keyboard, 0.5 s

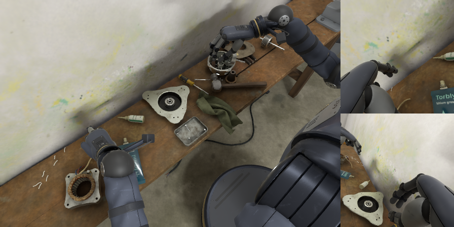R 146 579 584, -46 86 -20, -89 -46 6, 10, tips 15 34 125, 24 60 126, 7 59 126, -10 40 66, -22 39 60. L -223 656 288, -21 97 15, 60 24 -77, 96, tips 15 12 123, 24 -106 124, 6 -107 125, -10 -40 66, -21 -40 59. Base. Camera 783, -3 85 53, 100 3 0

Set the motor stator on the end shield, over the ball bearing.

L> a68 f18 s78 k5 q16 l10
